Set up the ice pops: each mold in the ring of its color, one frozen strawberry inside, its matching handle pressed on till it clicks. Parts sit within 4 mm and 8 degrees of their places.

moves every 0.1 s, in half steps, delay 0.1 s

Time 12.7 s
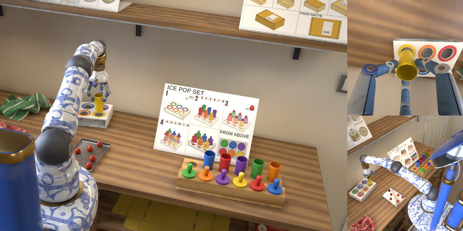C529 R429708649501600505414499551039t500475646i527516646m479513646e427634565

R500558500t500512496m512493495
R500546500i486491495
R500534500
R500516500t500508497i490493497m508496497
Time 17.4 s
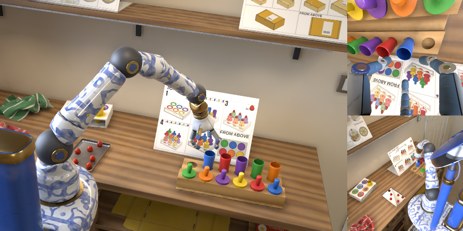C529 R554707566530594518428509569069t500458647i537521647m463521646e476608518

R504506495
hold
hold
hold
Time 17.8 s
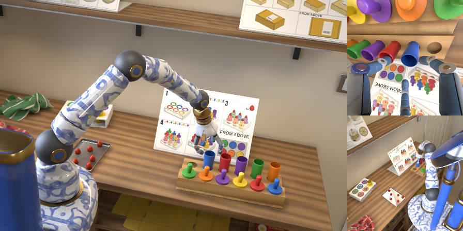C529 R556709565531593519428510569069t500458647i537521647m463521646e477608518

hold
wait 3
R497518501t500505500i496497500m504498500
R495536502
R497542501t500505500i495497500m504498500e508516515
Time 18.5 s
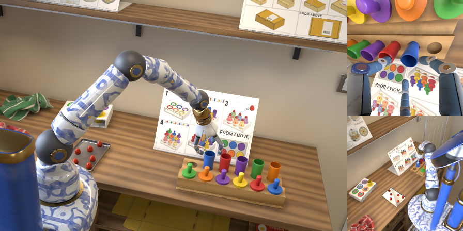C529 R555712565531593519428510569065t500460647i535520647m465520646e478610519

R500538500t500505500i495498500m504497500
R500528500t500505500i495498500m504497500
R500518500t500505500i495497500m504497500
Rt500505500i495497500m504498500
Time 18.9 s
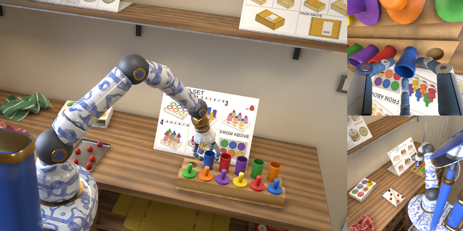C529 R555719566531593519428510569053t500466647i530517647m470517646e479612521

R498502499t500505500i495497500m504498500
Rt500505500i495497500m504498500
Rt500505500i495497500m504498500
Rt500500499i500500499m504498500
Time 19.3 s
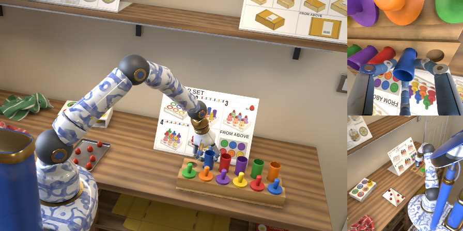C529 R555720566531593519428510569043t500471647i525515647m474515647e479612521

Rt500504498i494496497m505497498
Rt500509497i489493495m509495496
Rt500513496i484491494m513492495
R500494500i485491494m512493495
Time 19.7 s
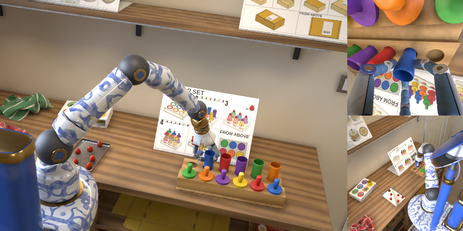C529 R555720566531593519428510569041t500472646i525515646m476514646e479612521

R500472500
R499448502
R489424508500498500500
R474412516500494500500
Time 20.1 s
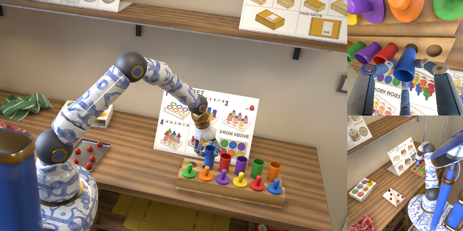C529 R553707567531593519428510568040t500473646i524515646m476514646e475608519

R454418531500492500500
R440432542500490500500
R429448550500490500500
R419464554499490502500
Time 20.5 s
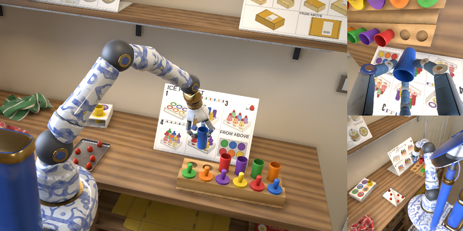C529 R542694575530593521424510564040t500473646i524515646m476514646e465599518

R417476558499488502500
R416484559499488502500
R414490559500488500500
R414494559500488500500
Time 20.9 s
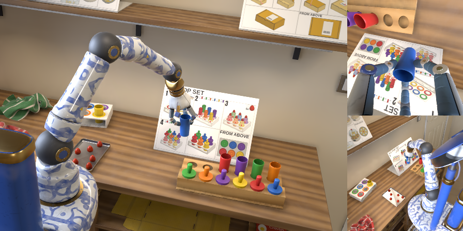C529 R523690588528593523418510557040t500473646i524515646m476514646e455595521

R414494559499488502500i486490494
R414494559499486502500
R414494559502486501500
R414492559502486501500
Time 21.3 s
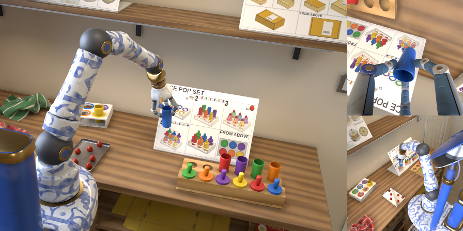C529 R504689602525593526413510548040t500473646i524514646m476514646e449594524

R413492560500486500500
R413494560500486500500
R414494559499486502500
R414494559499486502500
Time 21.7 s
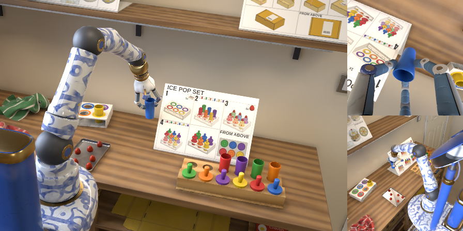C529 R485688615522593528408510539040t500473646i524514646m476514646e443595529

R414494559502486501500
R414494559502486501500
R414494559500486500500
R414494559500486500500
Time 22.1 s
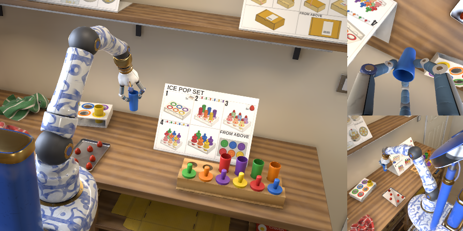C529 R466686628519593530405510529040t500473646i524514646m476514646e438598535

R414494559502486501500
R415492557502488501500e467524535
R415492557502488501500
R414494559502488501500
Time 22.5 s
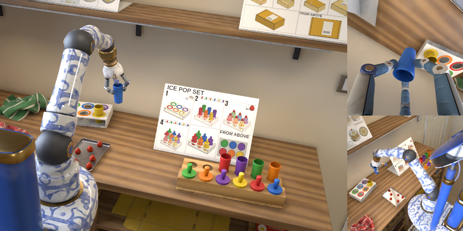C529 R447685642516593532402510520040t500473646i524514646m476514646e431604543

R416496559500488500500m511492496
R416496559500488500500
R414500559502488501500i487489495
R415508557502490501500
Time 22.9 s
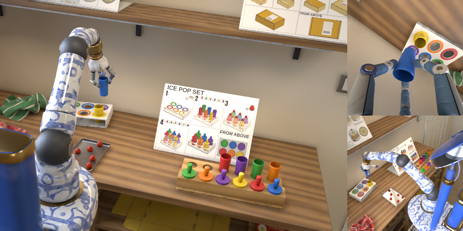C529 R428684655513594533401510511040t500473646i524514646m476514646e425614554

R417520558502490501500
R425532555503492499500
R448542539503494499500
R470546521502494501500
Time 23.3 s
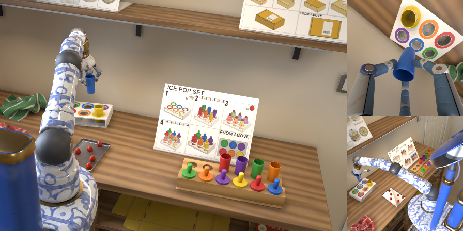C529 R412691666511594533401510505040t500472647i525514647m476514646e417632564

R489528508
R496508503
hold
hold
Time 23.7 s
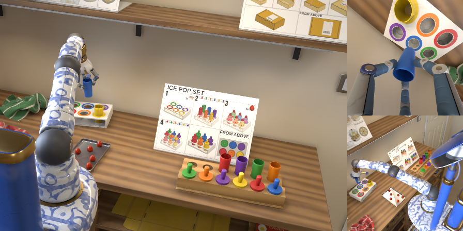C529 R411695667510593534401510503040t500472647i525514647m476514646e416635565

R503528499498500504500
R503556499494500508500
R503568499492500507500i486490494m510492496
R503568499496500505500
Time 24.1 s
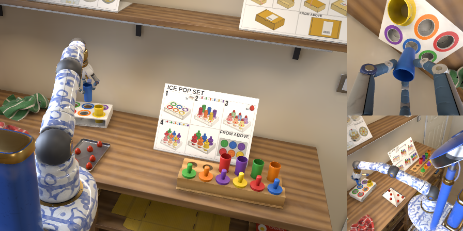C529 R411705667507595531400506503040t500472647i525514647m476514646e417639567

R502562501
R500558500
R500546500
R500534500
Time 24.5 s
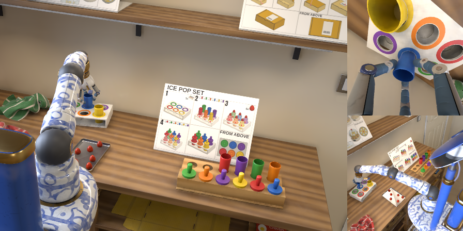C529 R411718667506595530400505503040t500472647i525514647m476514646e418644568

R500518500
hold
hold
Rt500506498i493495497m505496498
R501502498t500499500i500500501m501500500
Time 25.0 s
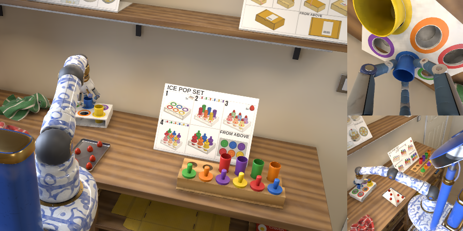C529 R411720667506595530400505503040t500472647i525514647m476514646e418645569

Ri501500500m499500500
Rt500498500i502501500m499501500
R502502501t500498500m498501500
Rt500497500i503501500m498501500
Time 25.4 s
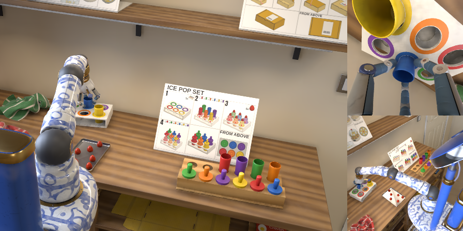C529 R411720667506595530400505503045t500470647i526516647m474515646e418645569

Rt500492500i508504499m493504500
R500494500t500489500i510506499m490506500
R500470500m492505500
R501444498t500495500
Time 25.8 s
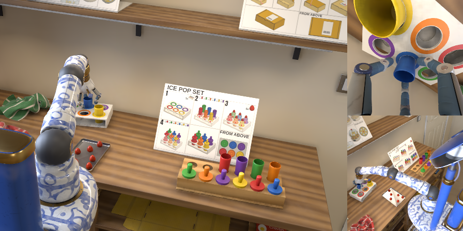C529 R411718667506595530400505503065t500460647i535520646m465520646e418643568

R514422489500504500500
R533412478497506501500
R555422464497508501500
R574440453497508501500
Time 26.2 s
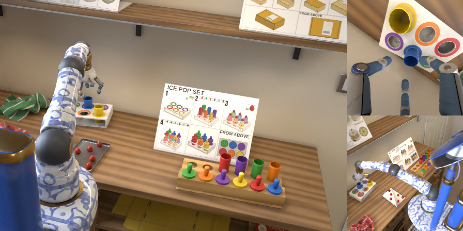C529 R418701662507595530400505507069t500458647i537522646m464521646e422630563

R586458446497510501500
R591472444497510501500
R592482442497512501500
R593488440496512500500
